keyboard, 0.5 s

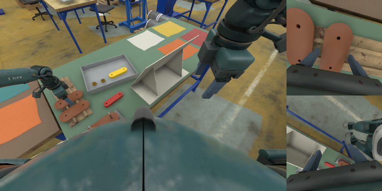R 173 236 212, 0 100 1, -4 1 -100, 80. L -456 551 364, 1 100 0, -68 0 74, 86. Base. Head 0 55. Camera 1420, 0 82 57, 100 0 0

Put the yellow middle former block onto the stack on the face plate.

L> d1 f7
